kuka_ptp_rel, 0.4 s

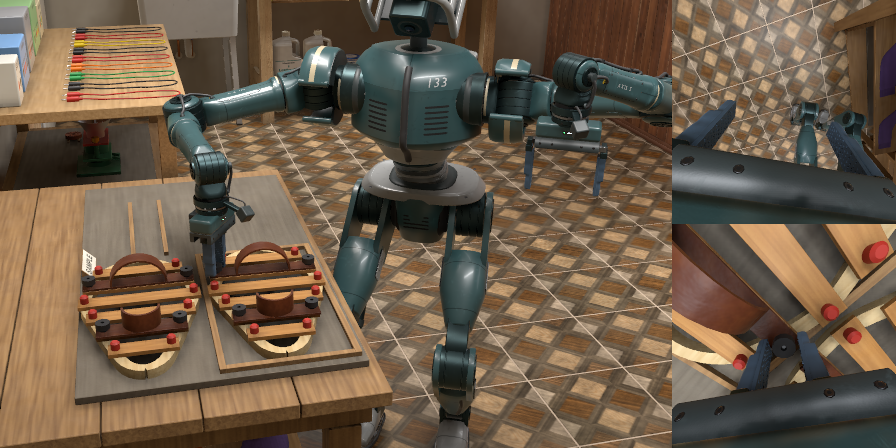R joints 74 58 -79 96 -99 88 -50, 475 -312 61, 0 1 -100, 100 -4 0, 33. L joints 117 71 -92 111 107 -108 42, 380 342 274, 0 0 -100, 0 -100 0, 110. Torso joints 254. Base. Camera 1920 356 855, -88 -25 -41, -28 96 0

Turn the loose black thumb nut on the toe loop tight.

R: PTP_REL {A1 0.06, A2 0.07, A3 -0.02, A4 0.06, A5 0.06, A6 0.00, A7 -7.05}
R: GRIP(0.0)
